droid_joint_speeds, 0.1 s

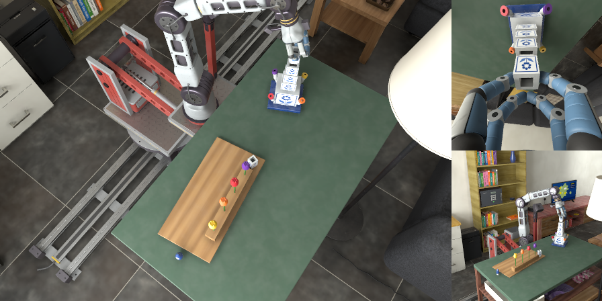R joints -22 -12 84 1 85 -94, 675 152 1134, 35 16 -92, -43 90 -1, 29, tips 18 -22 146, 18 23 146, -18 5 145, -18 -5 145. Torso joints 108. Base. Camera 973 -659 2158, -26 32 -91, 81 59 -2

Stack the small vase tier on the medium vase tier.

[-0.01, -0.01, 0.08, 0.00, -0.07, 0.01, 0.89, 0.000, 0.000, 0.000, 0.000, 0.000, 0.000, 0.000, 0.000, 0.000, 0.000, 0.000, 0.000, 0.000, 0.000, 0.000, 0.00]
